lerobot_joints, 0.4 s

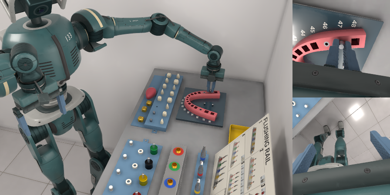R joints 127 54 -100 117 -62 98 -117, 358 -213 371, 0 0 -100, 0 -100 0, 110. L joints 77 66 -103 51 102 -68 -84, 449 609 59, 0 1 -100, 92 39 0, 11. Torso joints 496. Base. Camera 997 -460 923, -54 58 -62, 74 67 -3
{"right_j1.pos": 126.6, "right_j2.pos": 54.2, "right_j3.pos": -99.6, "right_j4.pos": 117.4, "right_j5.pos": -61.8, "right_j6.pos": 98.3, "right_j7.pos": -116.6, "right_grip.pos": 100, "left_j1.pos": 77.2, "left_j2.pos": 66.4, "left_j3.pos": -102.6, "left_j4.pos": 50.6, "left_j5.pos": 101.7, "left_j6.pos": -67.8, "left_j7.pos": -84.4, "left_grip.pos": 10, "t1.pos": 496.2, "forward.pos": 0.0, "left.pos": 0.0, "turn_left.pos": 0.0}

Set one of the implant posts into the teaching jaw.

{"right_j1.pos": 126.3, "right_j2.pos": 54.4, "right_j3.pos": -99.8, "right_j4.pos": 117.8, "right_j5.pos": -62.2, "right_j6.pos": 97.9, "right_j7.pos": -116.5, "right_grip.pos": 100, "left_j1.pos": 75.5, "left_j2.pos": 66.6, "left_j3.pos": -100.6, "left_j4.pos": 50.9, "left_j5.pos": 100.7, "left_j6.pos": -67.4, "left_j7.pos": -134.8, "left_grip.pos": 0, "t1.pos": 499.2, "forward.pos": 0.0, "left.pos": 0.0, "turn_left.pos": 0.0}
